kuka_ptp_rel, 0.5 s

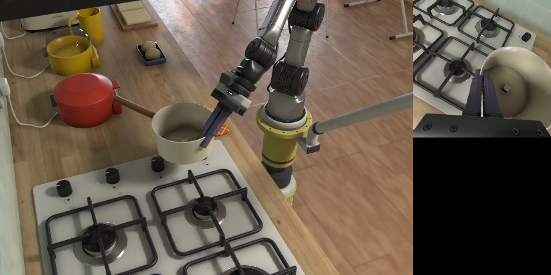R joints -39 -21 32 113 131 -20 55, 356 212 151, 67 22 -71, 40 -91 9, 3. Camera 644 949 849, -28 -70 -66, -93 37 1

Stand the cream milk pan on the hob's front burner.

PTP_REL {A1 -10.40, A2 11.21, A3 -2.89, A4 -6.97, A5 2.18, A6 3.65, A7 -5.07}
GRIP(0.4)
